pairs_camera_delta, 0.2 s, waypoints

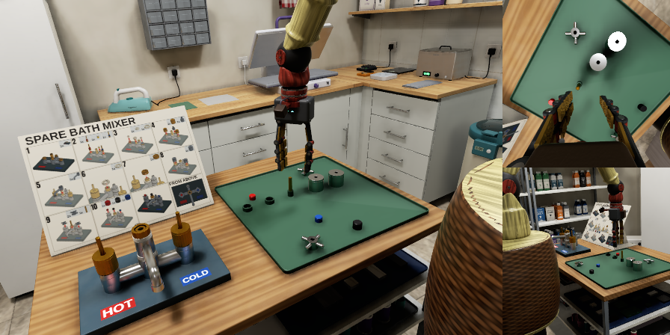R 118 -12 870, 7 91 42, 89 14 -44, 58. Base. Camera 486, -7 -90 -42

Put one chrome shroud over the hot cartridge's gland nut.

position x=+42 y=-4 z=+36 rotation rx=+0.0 ry=-5.4 rz=-2.7 | base forward=+0 left=+0 turn_left=+0.0
